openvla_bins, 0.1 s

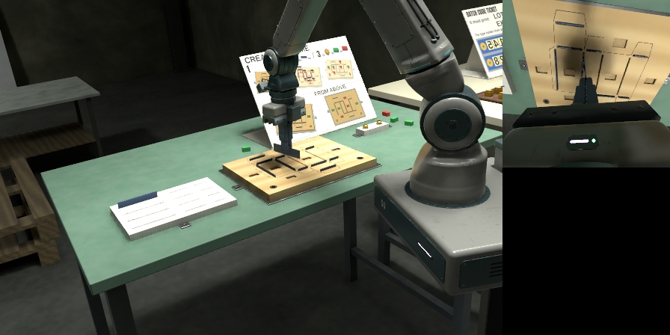R 92 -57 1278, 9 92 38, 76 -31 57, 1. Base. Camera 517, -10 -92 -38

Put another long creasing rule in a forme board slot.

134 130 132 129 140 133 0 128 128 128
